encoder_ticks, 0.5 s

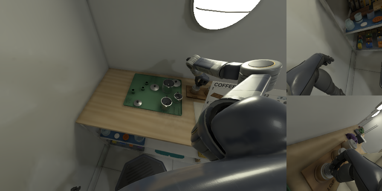R joints 67 87 -117 60 64 -79 107, 416 -629 887, -9 2 -100, -28 -96 1, 0, tips 15 45 122, 23 53 125, 6 52 124, -10 42 57, -22 41 51. L joints -35 -54 21 75 12 9 20, 140 363 601, 0 0 -100, -100 -10 0, 96, tips 15 12 123, 21 -106 124, 4 -106 125, -13 -107 122, -28 -104 102. Torso joints 607. Base. Camera 99 -30 1460, 55 -25 -80, -41 -91 0
2815,3038,721,2726,2777,1155,3264,0,15,45,122,23,53,125,6,52,124,-10,42,57,-22,41,51,1654,1439,2286,2902,2189,2154,2271,96,15,12,123,21,-106,124,4,-106,125,-13,-107,122,-28,-104,102,607,0,0,2048

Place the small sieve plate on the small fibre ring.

2800,3038,706,2707,2794,1161,3259,0,16,51,120,22,47,123,6,49,123,-10,43,56,-22,41,51,1655,1436,2286,2908,2189,2151,2271,96,15,12,123,21,-106,124,4,-106,125,-13,-107,122,-28,-104,102,605,0,0,2047
